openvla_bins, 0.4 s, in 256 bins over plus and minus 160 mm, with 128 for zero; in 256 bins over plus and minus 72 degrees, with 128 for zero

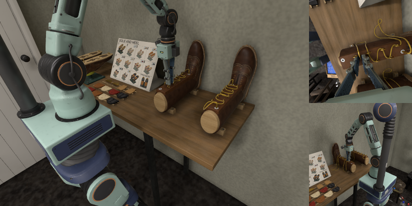R 76 -114 855, 9 83 54, 66 -46 60, 13. Base. Camera 534, -8 -84 -54

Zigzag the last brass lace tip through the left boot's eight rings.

128 121 123 128 128 128 24 128 128 128
